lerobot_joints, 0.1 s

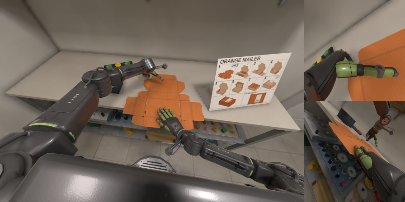R joints 21 44 -74 125 -15 -48 59, 350 -42 808, 30 19 -93, 76 54 35, 33, tips 56 104 74, 27 146 93, 4 157 97, -18 147 94, -40 125 83. L joints 77 10 -93 47 49 -58 68, 691 113 871, 0 0 -100, -96 -28 -1, 96, tips 104 13 78, 17 -74 108, 4 -126 116, -10 -40 66, -21 -39 60. Torso joints 447. Base. Head 8 54. Camera 93 9 1408, 59 8 -80, 14 -99 0
{"right_j1.pos": 21.3, "right_j2.pos": 44.0, "right_j3.pos": -73.6, "right_j4.pos": 125.0, "right_j5.pos": -15.2, "right_j6.pos": -48.4, "right_j7.pos": 59.0, "right_grip.pos": 34, "right_thumb_x.pos": 55.6, "right_thumb_y.pos": 103.7, "right_thumb_z.pos": 74.2, "right_index_x.pos": 27.4, "right_index_y.pos": 146.4, "right_index_z.pos": 92.8, "right_middle_x.pos": 3.9, "right_middle_y.pos": 157.0, "right_middle_z.pos": 97.4, "right_ring_x.pos": -18.0, "right_ring_y.pos": 147.2, "right_ring_z.pos": 94.0, "right_little_x.pos": -40.4, "right_little_y.pos": 125.1, "right_little_z.pos": 82.7, "left_j1.pos": 76.8, "left_j2.pos": 10.2, "left_j3.pos": -93.1, "left_j4.pos": 46.7, "left_j5.pos": 48.9, "left_j6.pos": -58.5, "left_j7.pos": 67.8, "left_grip.pos": 100, "left_thumb_x.pos": 103.7, "left_thumb_y.pos": 12.6, "left_thumb_z.pos": 78.1, "left_index_x.pos": 16.5, "left_index_y.pos": -73.9, "left_index_z.pos": 107.7, "left_middle_x.pos": 4.0, "left_middle_y.pos": -125.8, "left_middle_z.pos": 115.7, "left_ring_x.pos": -10.2, "left_ring_y.pos": -40.5, "left_ring_z.pos": 65.8, "left_little_x.pos": -21.0, "left_little_y.pos": -39.1, "left_little_z.pos": 59.7, "t1.pos": 447.5, "forward.pos": 0.0, "left.pos": 0.0, "turn_left.pos": 0.0, "pan.pos": 8.1, "tilt.pos": 53.6}

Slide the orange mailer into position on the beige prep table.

{"right_j1.pos": 23.1, "right_j2.pos": 43.2, "right_j3.pos": -75.1, "right_j4.pos": 123.4, "right_j5.pos": -9.9, "right_j6.pos": -50.5, "right_j7.pos": 56.9, "right_grip.pos": 19, "right_thumb_x.pos": 56.7, "right_thumb_y.pos": 102.7, "right_thumb_z.pos": 75.1, "right_index_x.pos": 27.4, "right_index_y.pos": 138.4, "right_index_z.pos": 102.8, "right_middle_x.pos": 5.9, "right_middle_y.pos": 140.0, "right_middle_z.pos": 114.4, "right_ring_x.pos": -16.9, "right_ring_y.pos": 138.6, "right_ring_z.pos": 103.8, "right_little_x.pos": -40.1, "right_little_y.pos": 125.2, "right_little_z.pos": 83.4, "left_j1.pos": 76.2, "left_j2.pos": 10.0, "left_j3.pos": -93.1, "left_j4.pos": 45.9, "left_j5.pos": 48.7, "left_j6.pos": -57.9, "left_j7.pos": 67.6, "left_grip.pos": 98, "left_thumb_x.pos": 113.7, "left_thumb_y.pos": 6.6, "left_thumb_z.pos": 63.1, "left_index_x.pos": 16.3, "left_index_y.pos": -73.4, "left_index_z.pos": 108.0, "left_middle_x.pos": 4.0, "left_middle_y.pos": -129.7, "left_middle_z.pos": 114.7, "left_ring_x.pos": -10.2, "left_ring_y.pos": -40.5, "left_ring_z.pos": 65.8, "left_little_x.pos": -20.6, "left_little_y.pos": -39.1, "left_little_z.pos": 59.8, "t1.pos": 447.1, "forward.pos": 0.0, "left.pos": 0.1, "turn_left.pos": 0.0, "pan.pos": 8.0, "tilt.pos": 53.6}
